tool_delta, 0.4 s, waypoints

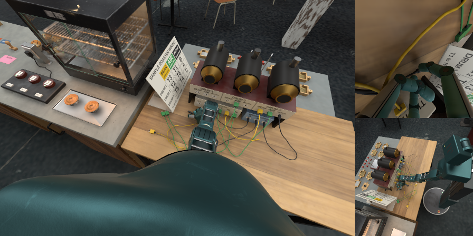R 107 839 499, -40 74 54, -44 -67 60, 30, tips 0 29 104, 18 10 150, -17 10 149. Base. Head 19 60. Camera 851, 0 87 50, 100 0 0

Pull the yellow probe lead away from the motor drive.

R500501499500500500499t500500503i499500502m500500502 B500500500
